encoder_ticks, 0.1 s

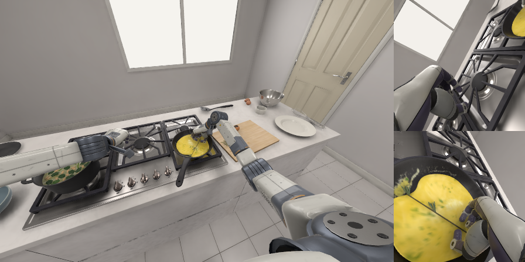R joints 44 22 -14 63 -128 77 135, 681 -263 40, 0 0 -100, 69 73 0, 8, tips 18 30 106, 18 63 107, 6 43 74, -10 40 66, -21 39 60. L joints 97 39 -111 103 32 -46 62, 661 125 170, 39 12 -91, -82 49 -29, 12, tips 15 -27 124, 15 -66 125, 6 -43 74, -10 -40 66, -21 -39 60. Torso joints 807. Base. Camera 130 -31 613, 72 -28 -63, -37 -93 0
2551,2297,1891,2759,590,2925,3582,8,18,30,106,18,63,107,6,43,74,-10,40,66,-21,39,60,3150,2495,785,3215,2410,1523,2749,12,15,-27,124,15,-66,125,6,-43,74,-10,-40,66,-21,-39,60,807,0,0,2048

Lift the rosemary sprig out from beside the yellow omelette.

2548,2295,1890,2752,590,2918,3577,8,18,30,106,18,63,107,6,43,75,-10,40,67,-21,39,60,3150,2495,785,3215,2410,1524,2749,12,15,-27,124,15,-66,125,6,-44,73,-10,-40,65,-21,-39,59,807,0,0,2048
